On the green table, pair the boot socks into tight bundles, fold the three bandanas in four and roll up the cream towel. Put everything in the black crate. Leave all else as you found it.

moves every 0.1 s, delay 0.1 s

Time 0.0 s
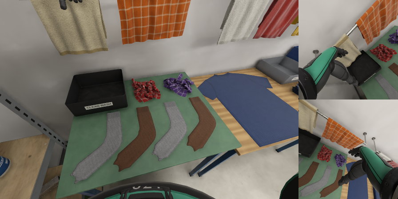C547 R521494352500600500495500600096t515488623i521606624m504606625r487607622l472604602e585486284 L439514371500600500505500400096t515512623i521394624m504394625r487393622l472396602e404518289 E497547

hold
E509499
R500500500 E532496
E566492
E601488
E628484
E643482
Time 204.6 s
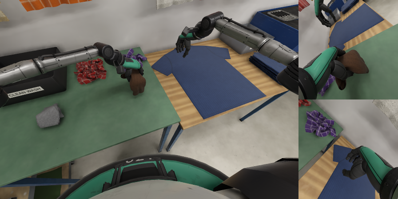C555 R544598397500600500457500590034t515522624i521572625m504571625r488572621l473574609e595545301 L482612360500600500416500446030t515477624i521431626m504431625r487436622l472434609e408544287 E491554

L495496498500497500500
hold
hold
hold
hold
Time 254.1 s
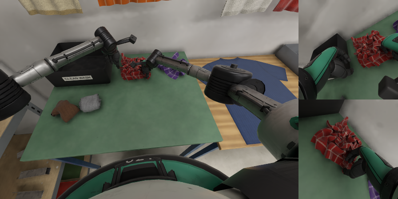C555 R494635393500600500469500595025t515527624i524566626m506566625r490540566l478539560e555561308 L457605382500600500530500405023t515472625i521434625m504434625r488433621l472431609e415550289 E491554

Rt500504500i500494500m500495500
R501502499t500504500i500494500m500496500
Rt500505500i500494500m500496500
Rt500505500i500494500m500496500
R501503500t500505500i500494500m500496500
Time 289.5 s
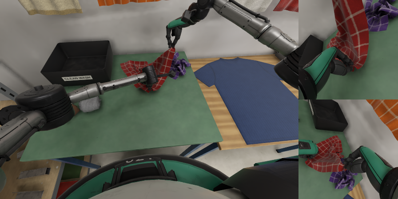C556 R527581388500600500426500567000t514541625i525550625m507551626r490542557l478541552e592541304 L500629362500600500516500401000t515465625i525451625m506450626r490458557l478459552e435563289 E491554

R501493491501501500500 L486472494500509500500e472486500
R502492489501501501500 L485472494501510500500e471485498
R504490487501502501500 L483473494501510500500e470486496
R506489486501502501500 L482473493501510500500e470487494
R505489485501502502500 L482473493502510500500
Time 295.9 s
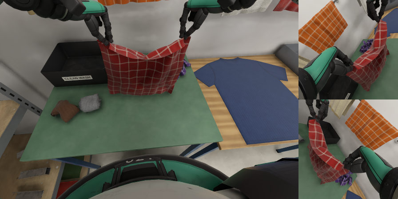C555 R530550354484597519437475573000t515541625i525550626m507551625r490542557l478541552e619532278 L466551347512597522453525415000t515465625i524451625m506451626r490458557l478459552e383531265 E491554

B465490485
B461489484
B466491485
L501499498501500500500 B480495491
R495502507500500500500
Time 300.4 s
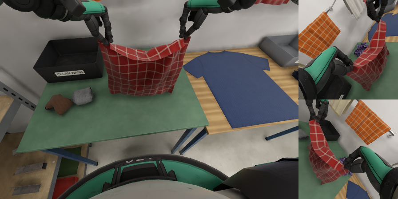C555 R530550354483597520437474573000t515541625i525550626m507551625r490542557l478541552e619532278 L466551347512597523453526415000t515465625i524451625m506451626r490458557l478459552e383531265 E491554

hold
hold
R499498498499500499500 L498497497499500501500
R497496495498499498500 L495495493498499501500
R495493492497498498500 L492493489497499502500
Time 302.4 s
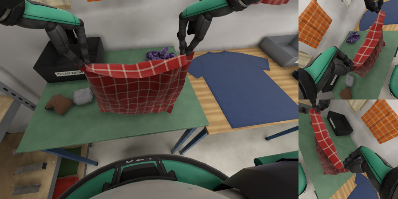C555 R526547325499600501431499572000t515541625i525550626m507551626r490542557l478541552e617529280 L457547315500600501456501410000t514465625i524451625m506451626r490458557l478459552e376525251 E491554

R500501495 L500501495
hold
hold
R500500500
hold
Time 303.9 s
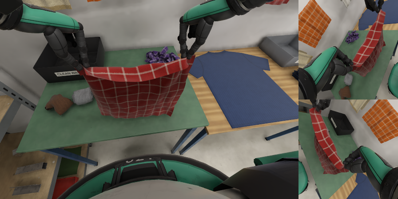C555 R526548323500600500431500572000t515541625i525550626m507551626r490542557l478541552e618529279 L458547312500600500456500410000t514465625i524451625m506451626r490458557l478459552e376525250 E491554

R499507504 L499507504
R499512507 L499512507e499502499
R499514509e501502499 L498515509e499503499
R499516511 L498517511e500503500
R499517512 L498518512500501500500e500506501
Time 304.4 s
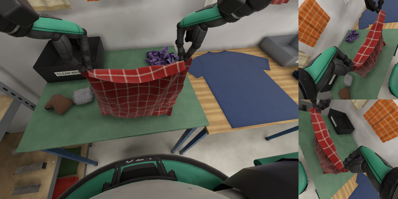C556 R525552326500600500431500572000t515541625i525550626m507551626r490542557l478541552e618530279 L457552315500600500456500410000t514465625i524451625m506451626r490458557l478459552e376526250 E491554

R498519512 L498519513e501507503
R498519513 L497519513e501508503
R498517515 L497517514e501507503
R498516516501500501500 L498516515501500499500e501504502
R498517515 L498516515e501506503
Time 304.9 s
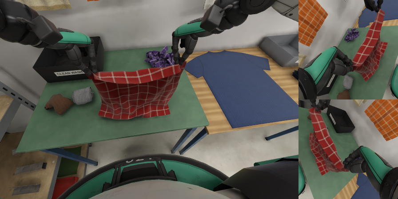C556 R525562333500600500431500572000t515541625i525550626m507551626r490542557l478541552e617533280 L456562322500600500455500411000t514465625i524451625m506451626r490458557l478459552e376529251 E491554

R498516515502500501500 L498516515502500499500e501507503
R498516515502500501500 L497517515e502508504
R498514516502500502500 L497515517502500499500e502505504
R498515516 L497515516502499499500
R498517516501500501500 L497516516
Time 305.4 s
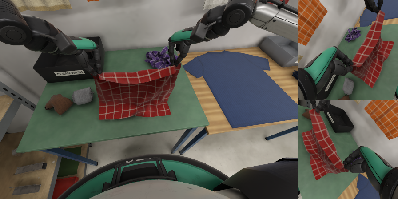C556 R523570341498600502431497572000t515541625i525550626m507551626r490542557l478541552e616535282 L455570330502600502455503411000t514465625i524451625m506451626r490458557l478459552e377532253 E491554

R498515516 L498515516502500500500
R498516516502500501500 L497516516502500500500
R498516516 L498515515502500499500
R498516516501500501500 L497515515
R498515515 L497516516
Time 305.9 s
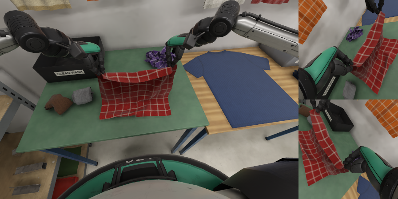C556 R522578349496600504431495572000t515541625i525550626m507551626r490542557l478541552e613539285 L453578338503600505455505411000t514465625i524451625m506451626r490458557l478459552e379535256 E491554

R498515515501500501500 L498516516501500500500
R498516516 L498516516
R498517516501501501500 L498515516502500499500
R498516516 L497516516
R498516515501500501500 L497516515
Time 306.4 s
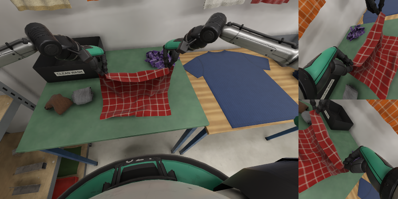C556 R521586357495600504431493572000t515541625i525550626m507551626r490542557l478541552e610543288 L452586347503600506455507411000t514465625i524451625m506451626r490458557l478459552e381539260 E491554

R498515516 L497516515501500500500
R498515516501500500500 L497516515
R498514515 L498514514
R498512512501500500500 L498512513501500500500
R499509509 L499509510
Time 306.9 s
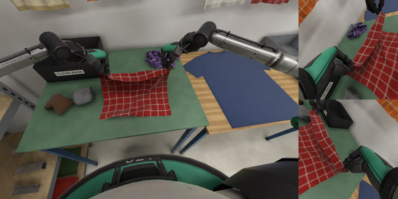C556 R520594365494600505431492572000t515541625i525550626m507551626r490542557l478541552e606547291 L451594354503600507455508411000t514465625i524451625m506451626r490458557l478459552e384542263 E491554

R499506506 L499506506
R500504503 L499502503
hold
L500500500
hold
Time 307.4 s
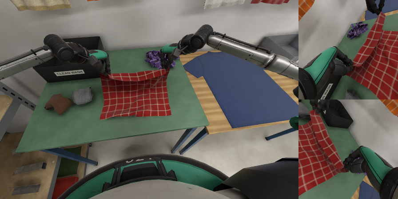C556 R519596368494600506431492572000t515541625i525550626m507551626r490542557l478541552e604548293 L450596357504600508455508411000t514465625i524451625m506451626r490458557l478459552e385544265 E491554

hold
hold
R498492513502500502500e495496505 L498492513502500499500
R496486526503500503500 L496486526503500498500
R495482534503500503500 L495482534503500498500
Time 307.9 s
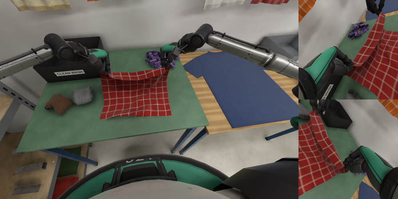C555 R519595371493599508431489572000t515541625i525550626m507551625r490542557l478541552e603548294 L450595360504599509455510411000t514465625i524451625m506451626r490458557l478459552e386544266 E491554

R496485531502501502500 L496486531503499498500
R498489520502501502500 L497489520
L499494507
R501498500501500500500
hold
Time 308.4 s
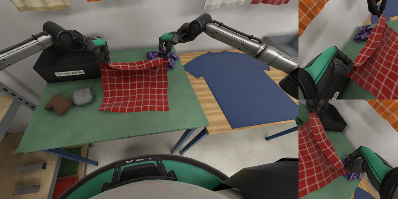C556 R517590381490599510432486572000t515541625i525550626m507551625r490542557l478541552e598548298 L449590371507599512456514411000t514465625i524451625m506451626r490458557l478459552e390543271 E491554

hold
hold
R499501505500499500500 L499501503
R498501511 L498501506500499500500
R496500518500498500500 L498501509500498500500
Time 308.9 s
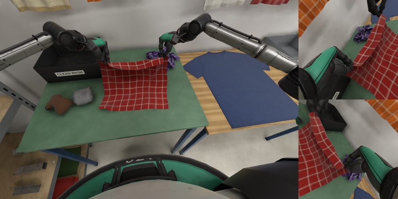C555 R517590382490599510431486571000t515541625i525550626m507551625r490542557l478541552e597548299 L448590371507599513457514411000t514465625i524451625m506451626r490458557l478459552e390543271 E491554

R495502523500497500500 L497502512500498500500
R495505526500497499500 L497505514500498500500
R496509526501497499500 L497509514500497501500
R497514519 L498515510
R499518510 L499518506
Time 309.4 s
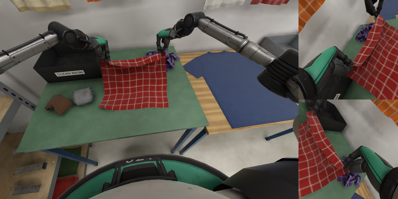C556 R515593394490599510428486568000t515541625i525550626m507551625r490542557l478541552e587549305 L447593377506599512460514409000t514465625i524451625m506451626r490458557l478459552e394544275 E491554

R500517503 L500517502501500500500e503504502
R500511501 L500511500
R500506500 L499506500
hold
hold
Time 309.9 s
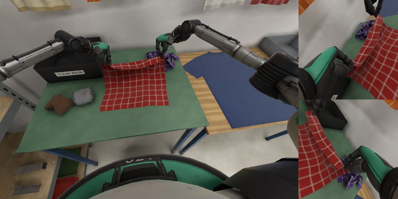C555 R515599396490599510428486568000t515541625i525550626m507551625r490542557l478541552e584552305 L447600379505599513460514409000t514465625i524451625m506451626r490458557l478459552e395546276 E491554

hold
hold
R500500495 L500500497
R500501491499501500500 L500501494499500500500
R501502485498501499500e512497495 L500502490498501500500
R501502482498501499500 L501502488498501501500
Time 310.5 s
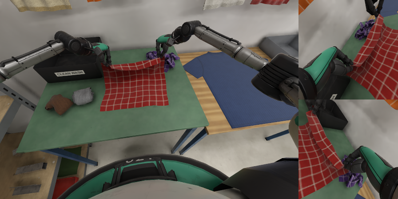C555 R515600394490599510429486569000t515541625i525550626m507551625r490542557l478541552e585552305 L447600377505599512461513409000t514465625i524451625m506451626r490458557l478459552e394546275 E491554

R501503479498502499500 L501504486498501501500
R500505477498502499500 L501505485498501501500
R500505477498502499500 L500506484498502501500
R501505477498502499500 L500506483498502501500
R501507477498502499500 L500507483498501501500
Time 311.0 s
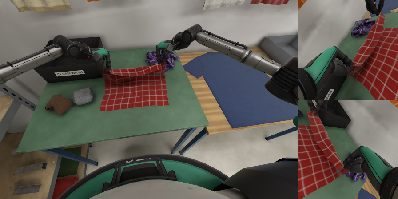C555 R515602383493599507431490571000t515541625i525550626m507551625r490542557l478541552e592551301 L447602370504600509458510410000t514465625i524451625m506451626r490458557l478459552e391547272 E491554

R500507477498501498500 L501507483498501500500
R500508477498501498500 L500508483498501500500
R501509478 L500509483498502501500
R501511478499502499500 L500510482498502501500
R501511479498502499500 L501511482498501501500
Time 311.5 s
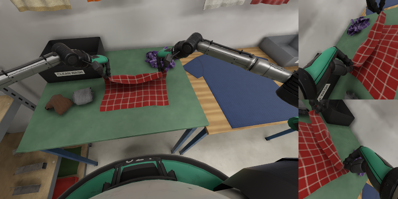C555 R516606371495600505432493573000t515541625i525550626m507551625r490542557l478541552e598552296 L447607361503600506456507411000t514465625i524451625m506451626r490458557l478459552e388547267 E491554

R500512479498501499500 L500512482498501501500
R500512480498500499500 L500512483498501501500e495499493
R499513480498500498500 L500513484498501501500
R500513481e504500496 L500513485498501501500
R500515481498500499500 L500514484
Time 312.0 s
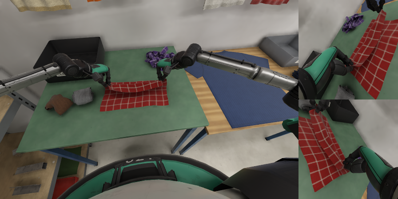C555 R516612361498600502433497574000t515541625i525550626m507551626r490542557l478541552e601554293 L447613352501600503454503411000t514465625i524451625m506451626r490458557l478459552e385548263 E491554

R500515482498500499500 L500515485498501500500
R499516482 L500516485498501501500
R499516483499500499500 L500516486
R500518484 L500517486
R500518485 L500517487499501500500
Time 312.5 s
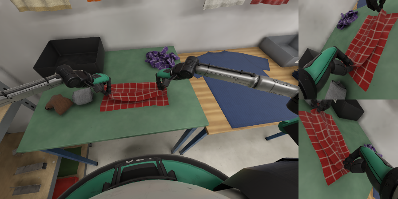C555 R516620352499600500433500574000t515541625i525550626m507551626r490542557l478541552e603555290 L447621345500600500453500412000t514465625i524451625m506451626r490458557l478459552e384550260 E491554

R500519486 L500518488
R500519487 L500518490500500500500
R501519489 L500518491
R501517490 L500516492
R500512494 L500512494
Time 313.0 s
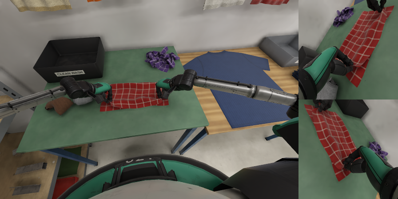C555 R516630345499600500433500574000t515541625i525550626m507551626r490542557l478541552e604559287 L447630339500600500453500412000t514465625i524451625m506451626r490458557l478459552e384553257 E491554

R500509496 L500508496
L500504498
R501502499
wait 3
R500501500 L500501500
R500502500t500504498i499499500m500500499r500500501l501499501 L500502500t501493498i499500500m500500499r500500501l501501501
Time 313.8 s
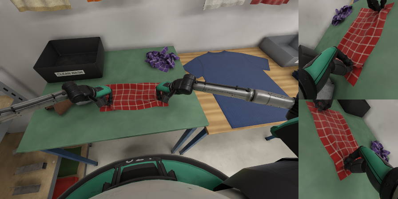C555 R516633344499600500433500574000t515541625i525550626m507551626r490542557l478541552e604560286 L447633338500600500453500412000t514465625i524451625m506451626r490458557l478459552e384554256 E491554

R500503499t500492499i501512501m500511500r500500503l500499502 L500503499t501504499i501488502m501488500r500501502l500501502
R501502498t500482499i501519500m500520500r500498508l500499504 L499503498t501513499i500480502m500481500r500502506l501503504
R502501497t500480500i500519500m500520500 L499502497t500516500i501478501m500481500r500501504l500501506
R503500497i499514499 L498500497i499484499m500486500
Ri498507499r500500502l500500502 L499499497t500505500i499492498r500500502
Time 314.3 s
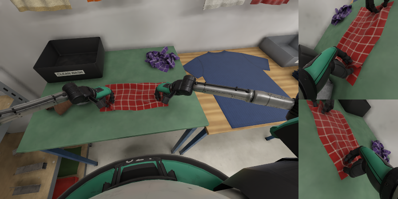C555 R517634343499600500433500574026t515527624i526567626m507569625r490540564l478540556e604561285 L447634337500600500453500412026t515475625i524435628m506434626r490460562l479461556e384555256 E491554

R502500498 L498500497
R502500497l500500502 L499500497r500500502
R502500497 L498500497r500500502
R502499498l501499502 L498500497l501501501
R502499498 L498500497
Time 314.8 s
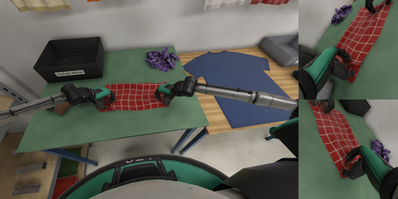C555 R518634342499600500433500574038t515520625i524574625m507574625r490540566l478540558e605560284 L446634336500600500453500412038t515480625i524427626m507427626r490460565l478460559e383554255 E491554

R503500497 L499500496
L499500497
R502500498 L499500497
R502499497 L499499497
R502496498 L499496498
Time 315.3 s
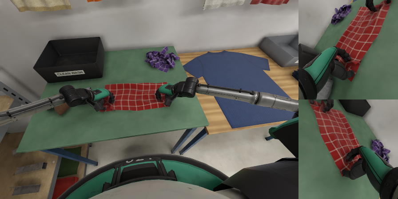C555 R519634341499600500433500574038t515520625i524574625m507574625r490540566l479539559e606560284 L445634334500600500453500412038t515480625i524427626m507427626r490460566l479461560e382554253 E491554

R500492499 L499492499
R500487500 L500487500
R500483500 L500483500
R500478500 L500477500
R500474500 L500474500e495487499
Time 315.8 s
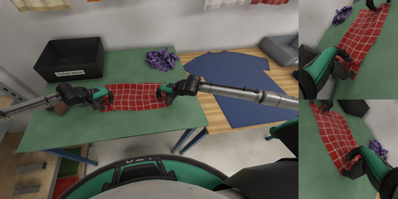C555 R519630340499600500433500574038t515520625i524574625m507574625r490540566l479539559e608558283 L445630334500600500453500412038t515480625i524427626m507426626r490460566l479461560e381552252 E491554

R499473500 L500473500
R500475500e503488503 L500475500
R500480500 L501480500
R500485500 L500485500
R500492500 L500492500
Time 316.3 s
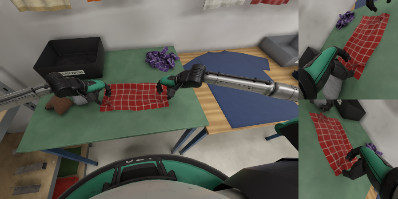C555 R519617341499600500433500574038t515520625i524574625m507574625r490540566l479539559e610552284 L445617334500600500453500412038t515480625i524427626m507426626r490460566l479461560e379547251 E491554

L500497500
hold
hold
R498499506500497499500t500502500 L504500500500503500500t500496499i500502499m500503499l500500499
R495498513500494499500t500506499i500498500m499498500r500500499l500500499 L508499501500506500500t500492498i500504499m500505498r500500498l500500498
